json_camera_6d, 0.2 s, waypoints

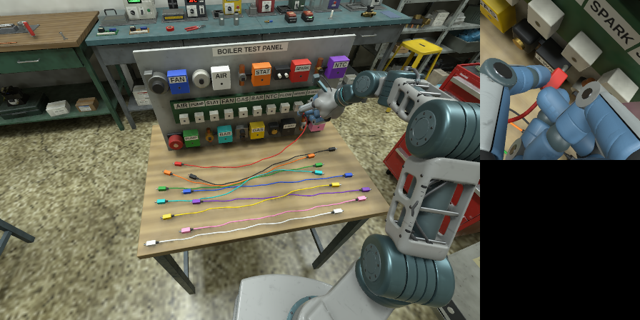R 253 -175 823, -38 10 92, 92 -5 38, 0, tips 0 -26 159, -23 0 98, 0 -15 134, 0 0 150. Base. Head 9 50. Camera 698, 0 -65 -76
{"arm": {"position": [0.253, -0.175, 0.823], "rotation": [-0.084, -0.994, 0.071, 0.922, -0.050, 0.383], "gripper": 0.000, "thumb": [0.000, -0.026, 0.159], "index": [-0.023, 0.000, 0.098], "middle": [0.000, -0.015, 0.134], "ring": [0.000, 0.000, 0.150]}, "base": [0.000, 0.000, 0.000], "head": [0.155, 0.864]}

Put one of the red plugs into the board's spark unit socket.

{"arm": {"position": [0.250, -0.184, 0.830], "rotation": [-0.030, -0.996, 0.082, 0.939, 0.000, 0.344], "gripper": 0.000, "thumb": [0.000, 0.004, 0.143], "index": [-0.023, 0.000, 0.098], "middle": [0.000, -0.011, 0.138], "ring": [0.014, 0.000, 0.139]}, "base": [0.000, 0.000, 0.000], "head": [0.154, 0.864]}
